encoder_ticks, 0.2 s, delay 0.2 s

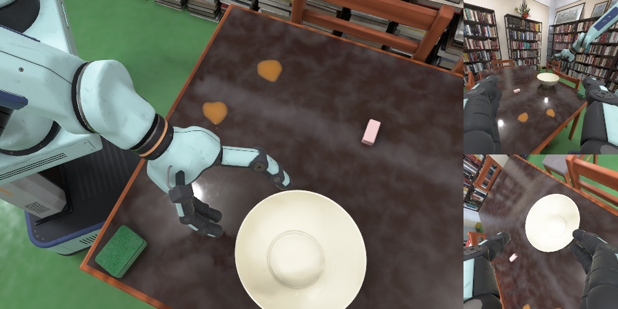R joints 45 -11 14 141 81 -22 73, 422 -539 985, 49 -46 -74, -84 -2 -54, 119, tips 0 -71 178, 15 71 179, -15 71 179. L joints 6 23 -7 120 46 91 -75, 515 63 1088, 11 -99 -7, -99 -12 11, 152, tips 0 92 177, 15 -91 178, -15 -91 178. Torso joints 437. Camera 373 -705 1586, 9 38 -92, 93 -35 -6
2555,1923,2204,3655,2964,1802,2881,119,0,-71,178,15,71,179,-15,71,179,2115,2305,1974,3419,2572,3079,1196,152,0,92,177,15,-91,178,-15,-91,178,437

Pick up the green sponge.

2563,1988,2246,3639,3186,1655,2882,122,0,-72,177,15,72,178,-15,72,178,2115,2305,1974,3418,2571,3079,1195,152,0,92,177,15,-91,178,-15,-91,178,437
